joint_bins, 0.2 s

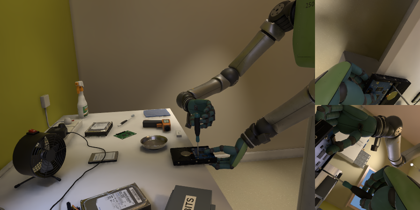R joints 32 24 -44 68 -51 61 -4, 576 -8 139, 64 76 -9, -76 64 2, 13, tips 14 31 125, 21 59 125, 3 59 124, -12 66 122, -27 70 109. L joints 63 15 -126 87 -8 -52 -80, 527 -25 4, 84 -54 -6, -4 -18 98, 11, tips 16 -30 126, 22 -57 124, 4 -55 122, -13 -54 120, -28 -62 109. Camera 878 607 373, -25 -94 -24, -96 27 -4

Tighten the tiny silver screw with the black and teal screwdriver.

153 115 119 84 132 180 117 0 128 128 128 128 128 128 128 128 128 128 128 128 128 128 128 128 128 128 128 128 128 128 0 128 128 128 128 128 128 128 128 128 129 129 127 128 128 128
